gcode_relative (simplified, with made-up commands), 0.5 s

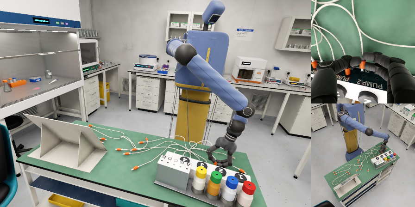R 721 203 42, 7 -23 -97, 13 97 -21, 4, tips 0 -16 159, 15 8 161, -15 14 161. Base. Camera 1572 50 718, -89 -25 -38, -29 95 6

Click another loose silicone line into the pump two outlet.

G91 G1 X0.8 Y-0.5 Z-0.6 A0.0 B0.0 C0.0 S0.0
M100 (thumb) 0.0 -3.0 2.0
M100 (index) 0.0 3.5 1.8
M100 (middle) 0.0 3.7 2.1
